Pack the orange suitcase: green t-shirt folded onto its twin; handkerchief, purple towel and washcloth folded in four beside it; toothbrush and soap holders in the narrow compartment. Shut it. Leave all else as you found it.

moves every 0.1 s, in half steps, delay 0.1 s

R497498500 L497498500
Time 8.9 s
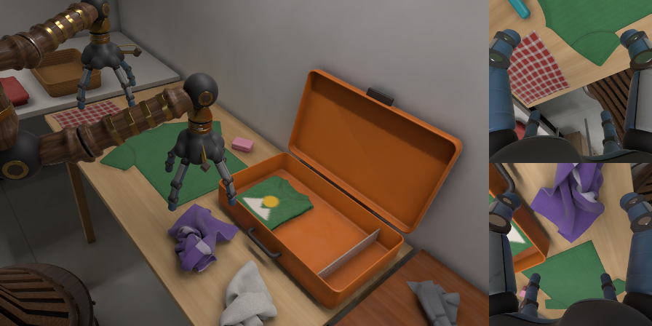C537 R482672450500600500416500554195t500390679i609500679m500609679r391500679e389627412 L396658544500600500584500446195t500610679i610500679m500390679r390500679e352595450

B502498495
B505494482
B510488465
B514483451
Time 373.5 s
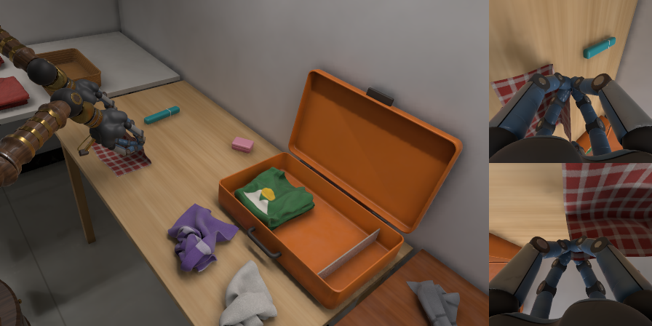C537 R425687512553573543496452587003t500490677i510500677m501512678r493501675e365629380 L390687556553573543496452588000t500510677i510501676m501490677r490501677e265589558

R480516483 L480516483501500499500
R482516484 L482516484e494510494
R482516484501500499500 L480516486501500499500e494510494
R482516484 L480516486
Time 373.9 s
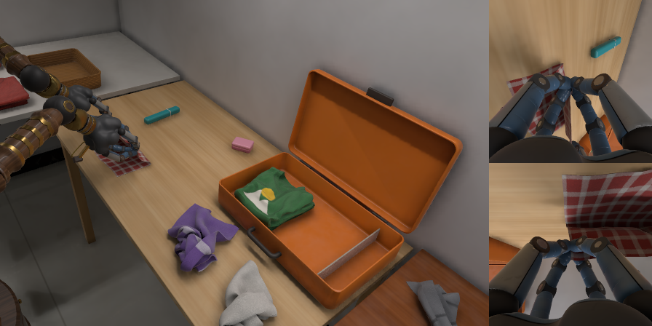C537 R421691509553573543496451587003t500490677i510500677m501512678r493501675e360632377 L386691553554573543496451587000t500510677i510501676m501490677r490501677e262592556

R480518483 L482516484
R483516483 L482516484
R483516483501500499500 L482516484501500499500
R483518483 L482516484
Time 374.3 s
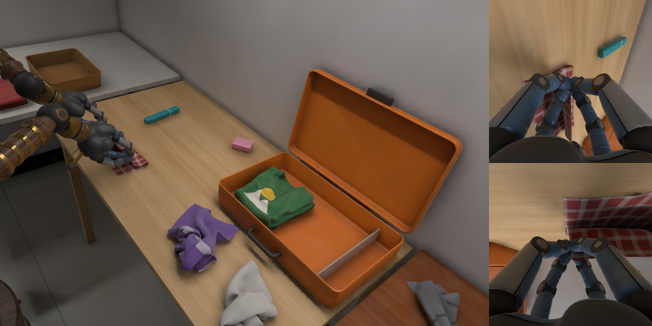C537 R417695506554572544495451587003t500490677i510500677m501512678r493501675e354635374 L382695550554572543496451587000t500510677i510501676m501490677r490501677e259595555

R484518484500500497500 L480518483501498499500
R484518484500498497500 L480518486
R484518484e492504489 L482518484501498499500
R486518486 L482518484
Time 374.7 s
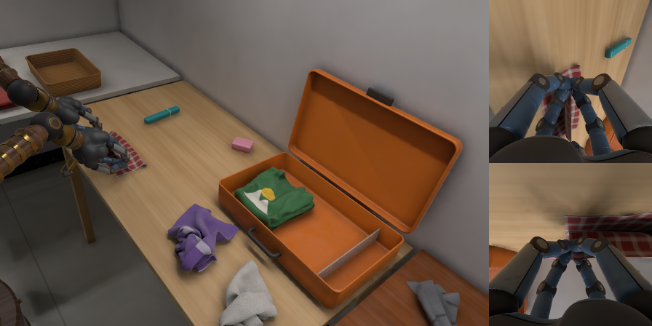C537 R414699503555571545494450586003t500490677i510500677m501512678r493501675e348637371 L378699547554571545494450586000t500510677i510501676m501490677r489501677e256599553

R487516487500498500500 L483516486501498499500
R489514489 L487512490
R490512490 L490512490500498500500
R493510493 L490510493
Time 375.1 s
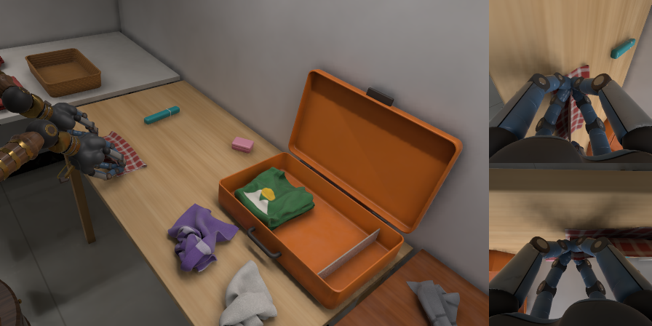C537 R411703500554571546493450586003t500490677i510500677m501512678r493501675e346638369 L375703544554570546493450586000t500510677i510501676m501490677r489501677e254603551

R494506494 L492506494
hold
hold
hold
hold
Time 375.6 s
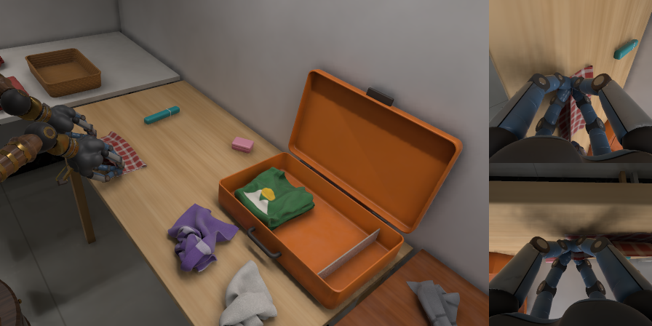C537 R410704500554571545493450586003t500490677i510500677m501512678r493501675e345639368 L373704543554571546493450586000t500510677i510501676m501490677r489501677e253604550

R500496497r524499483 Li473499481m499528480r529499479
R500494497t500514491i479500486m499477485r517499489 L499494499t500487491i480499487m499520486r522499485
R500494497t500500498i497500496m499495495r500499499 L499492499t500501498i498499497m499503497r504499496
R497492497t500495501i505501501m499503500r492499503 L499492499t500506501i505499502m499495502r495499501
R496492496t500488502i512501502m499510501r484499505 L497492497t500511502i513499503m499488502r488499501
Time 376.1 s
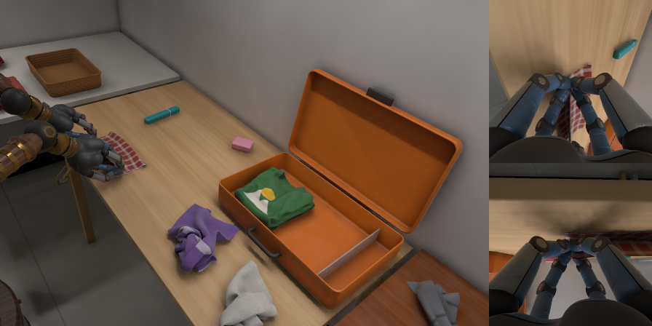C537 R410703500554571545493450586005t500488677i511499677m500513677r492501675e345638368 L373704543554571546493450586003t500511677i511500676m501489677r488502677e253604550

R494494494t500494502i509502503m500507502r488499505 L496492496t500506502i508500503m498491502r492498502
R493496493t500492500i510500501m500509501r490499502 L493494493t500508501i510500501m499489501r490499501
R490496490t500498499i503500500m500503500r497500500 L490496490t500503500i503500500m500496500r497500500
R483492486t500493500i506500500m500506500r494500500 L483494486t500508500i507500500m500493500r493500500
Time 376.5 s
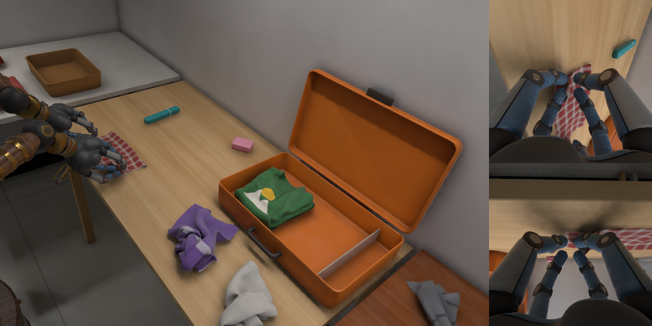C537 R409702499554571545493450586024t500478679i522500679m500522679r478500679e345639367 L372702542554571546493450586025t500522679i522500678m500477679r478500679e252603551

R475488480t500498500i502500500m500502500r498500500 L476490479t500503500i503500500m500498500r498500500
R472482475t500493500i507500500m500507500r493500500 L470482476t500507500i508500500m500493500r493500500
R472476475m500506500r494500500 L473474476
R482482484t500495500 L483482486
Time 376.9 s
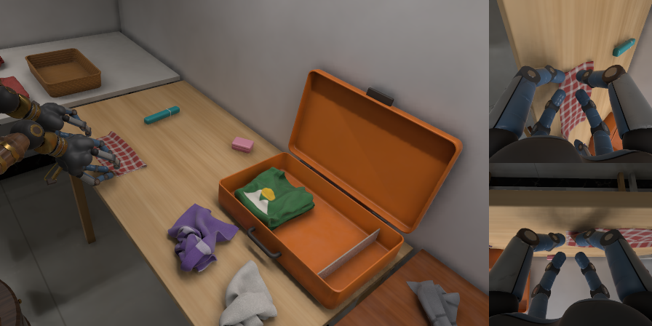C537 R404699494554571546493450586035t500473679i527500679m500527679r473500679e344638362 L367699538554571546493450586036t500528679i528500678m500472678r472500678e248603552

L494496494
hold
hold
R497498492501500499500t500497500i503500500m500503500r497500500 L501490499497500503500t500504500i503500500m500497500r496500500
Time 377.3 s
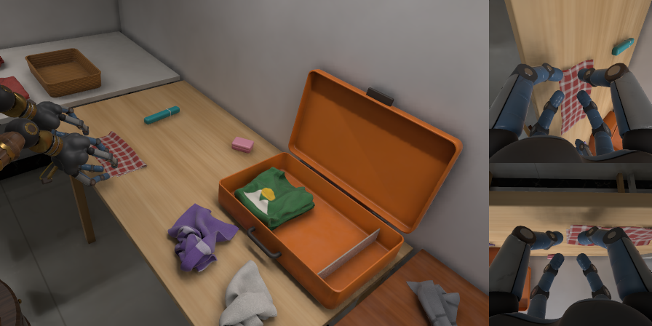C537 R403698493554571545493450586042t500469679i530500679m500531679r469500679e345638359 L366698537554571546493450586042t500531679i531500678m500469678r469500678e247603552

R496494482t500492500i509500500m500509500r491500500 L504482496494500506500t500509500i509500500m500491500r491500500
R496494473503500497500t500487500i514500500m500514500r486500500 L510476496492502511500t500514500i514500500m500486500r486500500
R496496467503500497500 L516474496489502514500t500516500i517500500m500483500r483500500
R494496463504502496500 L521472496487500516500t500517500i518500500m500482500r482500500
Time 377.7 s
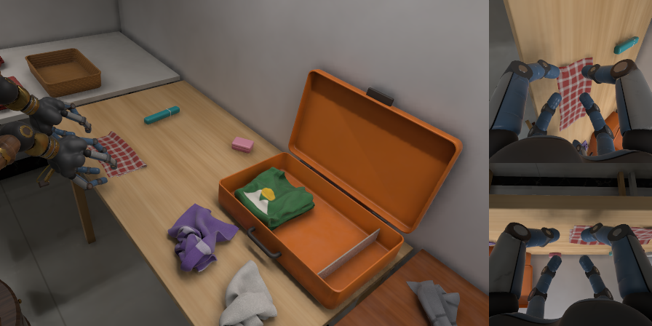C537 R402697489555569546492449586062t500459679i540500679m500540679r460500679e346637355 L367695537550576542496454589063t500542679i541500678m500459678r459500678e249600554

R494496460504502496500 L527472493484502518500t500515500i516500500m500484500r484500500
R493496459504500496500 L531474494482502521500
R491496458503500494500 L537478491480502523500
R490498462503502494500 L542488489482502524500
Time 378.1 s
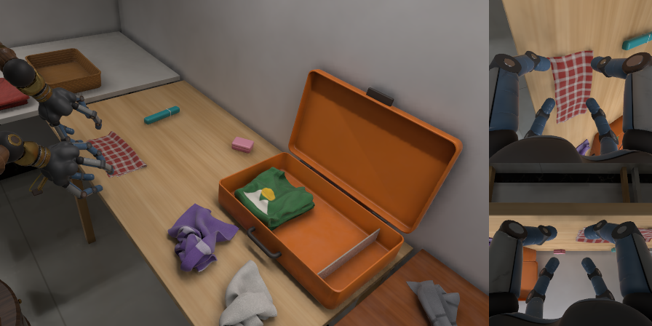C537 R400696481558566548491446584070t500456679i545500679m500545679r455500679e348634346 L373690535538587531503465594098t500559679i559500678m500442678r442500678e259592558

R490500465506502494500e508486469 L549496487482500524500
R491500469506498494500e523480469 L559504486480498523500
R491500472504494496500e528478472 L568510483480498523500
R491504475504492496500e524478470 L568516480480498523500
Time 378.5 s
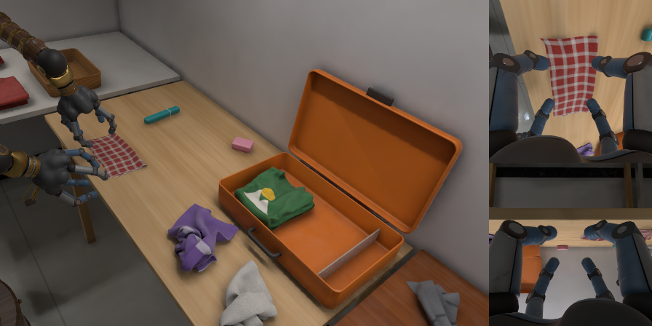C537 R399696474561561551488444582070t500456679i545500679m500545679r455500679e351630337 L385691531521596518508480598100t500560679i560500678m500441678r441500678e276586555

R494506475504488496500e518478470 L564518482482498521500
R493508479503486497500 L548522486483500520500
R491510483503488497500 L531526491483500517500
R493508487503490497500 L513530496490498510500
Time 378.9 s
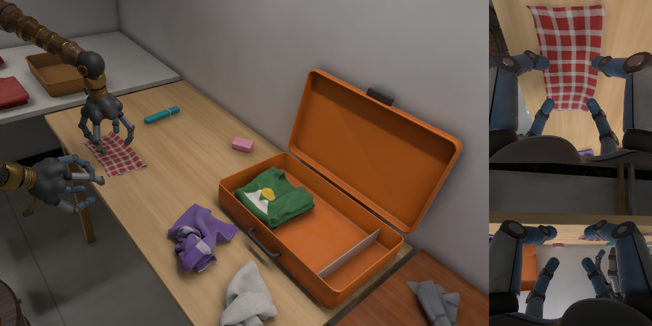C537 R397698469558558558479442579070t500456679i545500679m500545679r455500679e355625330 L398696527504600504509496600100t500560679i560500678m500441678r441500678e297585541

R493508490503490497500 L501532499496498504500
R496506493 L496532501
R496504496501496499500 L496530501
L497518503
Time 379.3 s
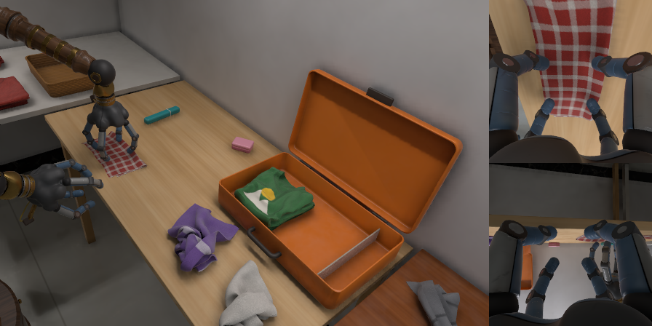C537 R396700467555556562474441577070t500456679i545500679m500545679r455500679e355623326 L398704527499600499508501600100t500560679i560500678m500441678r441500678e304588533

R497498500500498500500
R497498500
hold
hold
hold
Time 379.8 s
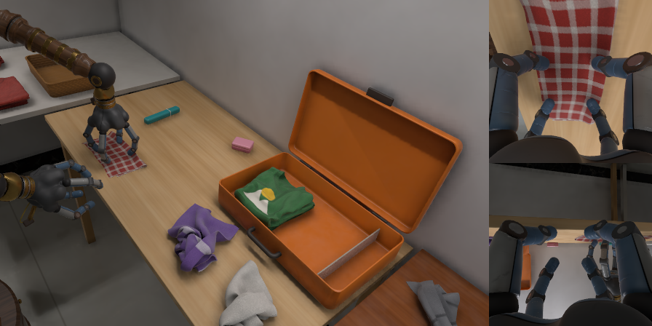C537 R396700467554556563473441576070t500456679i545500679m500545679r455500679e356623326 L399705527500600500508500600100t500560679i560500678m500441678r441500678e304589531

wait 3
L497502500
L497510500
L496514499
L494510500
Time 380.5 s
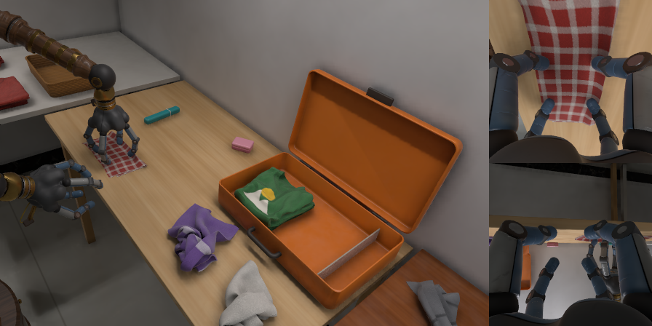C537 R396700467554556563473441576070t500456679i545500679m500545679r455500679e356623326 L399707527500600500508500600099t500560679i560500678m500441678r441500678e305590530

Li500500501m500499501r499500501
hold
L496506501
hold
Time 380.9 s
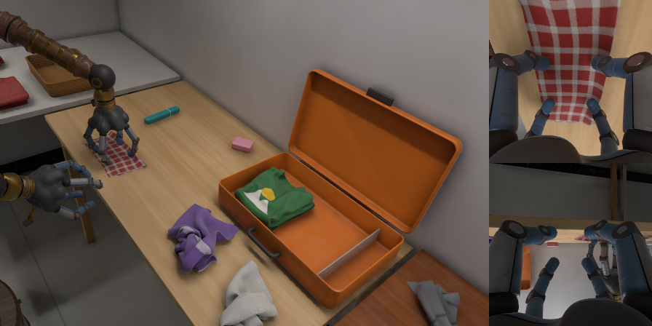C537 R396700467554556563473441576070t500456679i545500679m500545679r455500679e356623326 L399707527500600500508500600099t500560679i559500678m500441679r440500678e305590530

L499506501500498500500
L501504504500492500500m501499500r499500501
L504504507501486499500
L506504508501484499500
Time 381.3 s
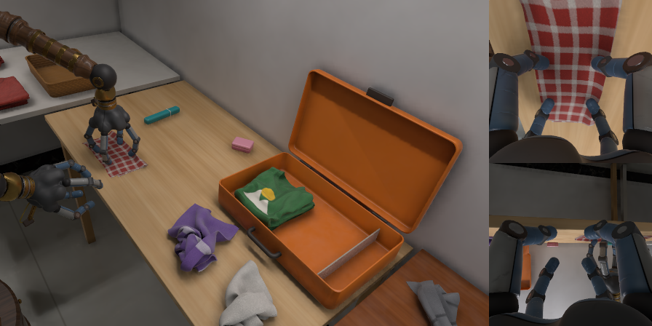C537 R396700467554556563473441576070t500456679i545500679m500545679r455500679e356623326 L400707528500600499504501600100t500560679i560500679m500440679r441499679e305590529

L506504508500482500500r498501501
L506504506500482500500m499500500
L503504506501480499500
L503504506503478500500r497502501
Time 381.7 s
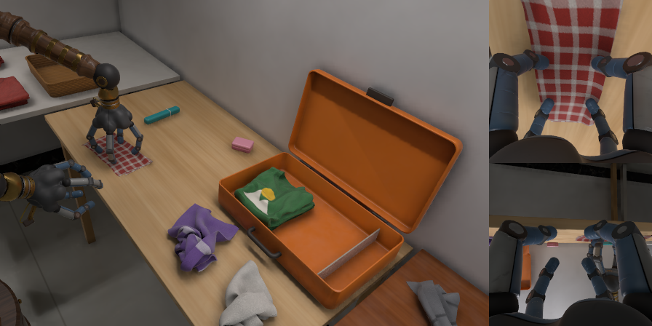C537 R396700467554556563473441576070t500456679i545500679m500545679r455500679e356623326 L402706529500600499491501600100t500560679i561501679m500440679r442499679e307590527

L503504506501478501500i499499501r497502501
L501504504500478500500
L499504504500478500500r496503501
L497506503500476500500i499498500
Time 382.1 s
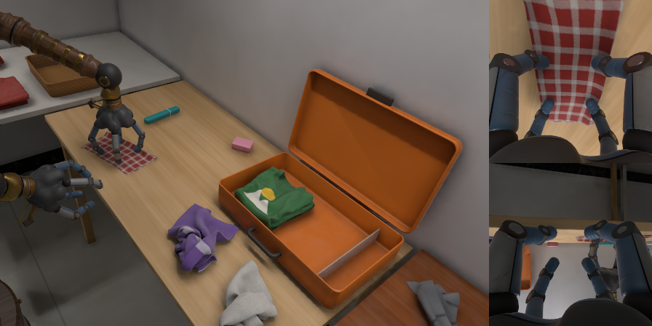C537 R396700467554556563473441576070t500456679i545500679m500545679r455500679e356623326 L403706530500600500475500597100t500560679i560501679m500440679r441499679e309590525

L497506500500474500500
L496504499500472500500
L496504499500470500500r497503501
L494504497500468500500r497503501
